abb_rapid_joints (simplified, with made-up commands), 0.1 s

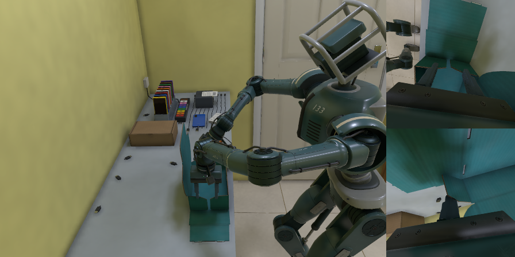R joints 74 48 -95 106 38 -52 73, 558 -173 61, 64 15 -75, -10 99 12, 0. L joints 96 26 -110 87 96 -72 -31, 504 105 82, 2 -2 -100, 100 -2 2, 59. Torso joints 375. Base. Camera 446 1042 874, 8 -88 -48, -100 -6 -7
T_ROB_R: MoveAbsJ [74.3,48.2,-95.0,105.9,38.1,-52.3,73.2], v10, fine, tool0;
T_ROB_R: g_MoveTo 0.0;
T_ROB_L: MoveAbsJ [95.9,25.6,-109.6,86.9,95.8,-71.9,-31.3], v10, fine, tool0;
T_ROB_L: g_MoveTo 59.5;
Set_torso [375.3];
Set_base [0.0,0.0,0.0];

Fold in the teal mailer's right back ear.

T_ROB_R: MoveAbsJ [75.9,45.4,-96.6,107.1,42.9,-56.2,74.3], v200, fine, tool0;
T_ROB_L: MoveAbsJ [95.0,25.0,-109.9,85.4,96.2,-72.0,-32.3], v60, fine, tool0;
T_ROB_L: g_MoveTo 60.3;
